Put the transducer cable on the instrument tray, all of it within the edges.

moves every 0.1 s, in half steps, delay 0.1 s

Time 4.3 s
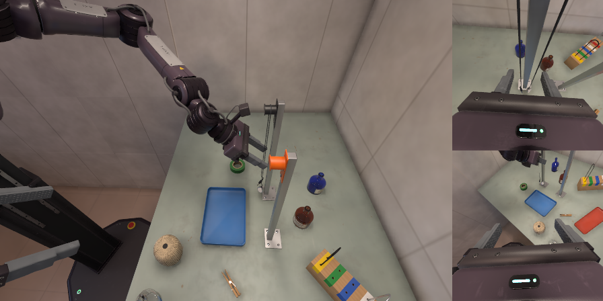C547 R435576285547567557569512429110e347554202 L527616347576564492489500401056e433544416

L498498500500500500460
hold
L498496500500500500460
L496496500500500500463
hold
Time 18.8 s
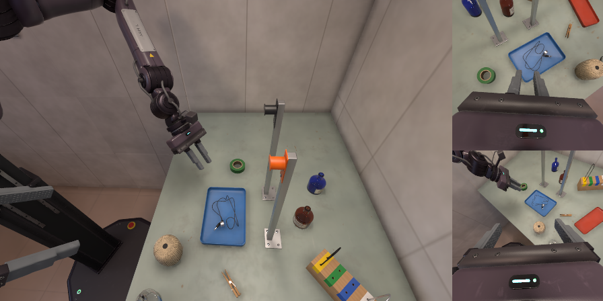C547 R435576285547567557569512429110e347554202 L481627350547579460436500423024e421525432

done
